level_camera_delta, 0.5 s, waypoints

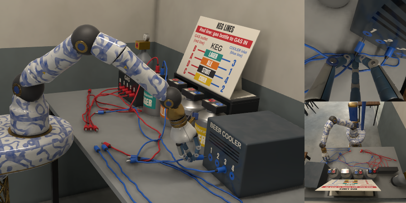R 179 644 1261, 37 91 16, 38 1 -93, 3, tips 0 -13 148, 3 5 147, -8 5 146. Base. Camera 1478, 2 33 94, 100 -6 0

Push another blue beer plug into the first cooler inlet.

R509506497503497495497t500509496i493493495m506496496 B500500500
